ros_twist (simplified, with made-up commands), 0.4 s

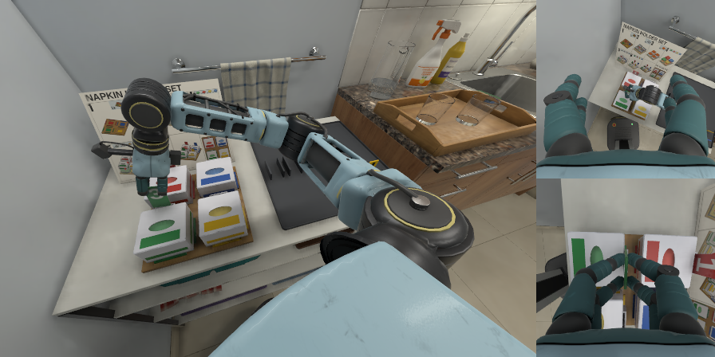R 501 -21 156, 18 33 -93, 92 -39 4, 0, tips 19 -6 131, 19 8 131, -19 7 131, -19 -8 131. L 445 31 610, 64 -7 -77, -4 -100 6, 112, tips 19 66 131, 19 -66 131, -19 -66 131, -19 66 131. Base. Head -41 49. Camera 112 -52 505, 49 -44 -75, -66 -75 0

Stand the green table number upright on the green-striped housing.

right_twist: {linear: {x: -0.004, y: -0.013, z: -0.013}, angular: {x: 0.00, y: 0.00, z: 0.00}}
right_gripper: {position: 0.000}
right_thumb: {thumb_x: 0.000, thumb_y: 0.000, thumb_z: 0.000}
right_index: {index_x: 0.000, index_y: 0.000, index_z: 0.000}
right_middle: {middle_x: 0.000, middle_y: 0.000, middle_z: 0.000}
right_ring: {ring_x: 0.000, ring_y: 0.000, ring_z: 0.000}
left_twist: {linear: {x: 0.000, y: 0.000, z: 0.000}, angular: {x: 0.00, y: 0.00, z: 0.00}}
left_gripper: {position: 0.112}
left_thumb: {thumb_x: 0.000, thumb_y: 0.000, thumb_z: 0.000}
left_index: {index_x: 0.000, index_y: 0.000, index_z: 0.000}
left_middle: {middle_x: 0.000, middle_y: 0.000, middle_z: 0.000}
left_ring: {ring_x: 0.000, ring_y: 0.000, ring_z: 0.000}
cmd_vel: {linear: {x: 0.000, y: 0.000}, angular: {z: 0.000}}
head: {pan: 0.00, tilt: 0.00}
